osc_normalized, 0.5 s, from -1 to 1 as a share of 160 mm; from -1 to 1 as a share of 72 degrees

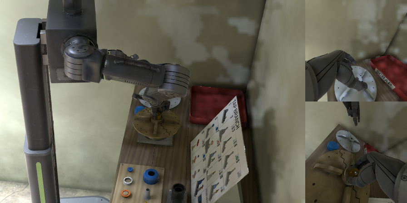R 380 15 102, 0 0 -100, 52 85 0, 22, tips 14 20 104, 20 53 105, 5 55 105, -8 34 52, -17 33 48. L 388 252 148, 71 -29 -64, -38 -92 0, 42, tips 13 -2 105, 13 -77 105, 5 -36 62, -8 -34 55, -18 -33 50. Base. Camera 94 -1470 1279, 14 79 -59, 99 -13 6

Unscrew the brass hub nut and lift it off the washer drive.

[0.002, 0.006, 0.002, 0.003, -0.003, 0.793, 0.84, 0.002, -0.023, 0.008, 0.002, 0.011, 0.007, -0.004, 0.017, 0.006, 0.000, 0.001, -0.006, -0.004, 0.000, -0.007, 0.000, 0.000, 0.000, 0.000, 0.000, 0.000, -0.05, 0.000, 0.000, 0.000, 0.000, 0.000, 0.000, 0.000, 0.000, 0.000, 0.000, 0.000, 0.000, 0.000, 0.000, 0.000, -0.001, -0.001, -0.001]
